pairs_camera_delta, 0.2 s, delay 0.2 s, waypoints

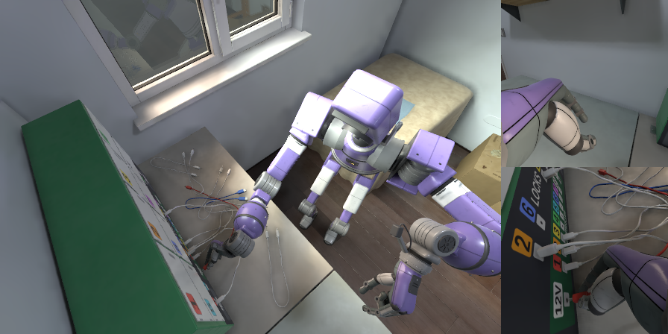R -164 372 916, -48 85 22, -26 -38 89, 0, tips 10 38 124, 16 58 126, 7 45 63, -10 44 55. L 290 332 600, -54 53 65, 11 -73 68, 13, tips 15 -27 124, 15 -67 125, 6 -44 74, -10 -40 66. Base. Camera 1006, -7 -54 -84

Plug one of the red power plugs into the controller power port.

R: position x=-4 y=+5 z=+0 thumb thumb_x=+9 thumb_y=+33 thumb_z=-16 index index_x=+6 index_y=-32 index_z=-17 middle middle_x=+0 middle_y=+0 middle_z=+0 ring ring_x=+0 ring_y=+0 ring_z=+0 | L: position x=+0 y=+0 z=+0 rotation rx=+0.2 ry=-0.3 rz=+0.2 grip=+1 thumb thumb_x=+0 thumb_y=+1 thumb_z=+0 index index_x=+0 index_y=+0 index_z=+0 middle middle_x=+0 middle_y=+0 middle_z=-1 ring ring_x=+0 ring_y=-1 ring_z=+0 | base forward=+0 left=+0 turn_left=+0.0
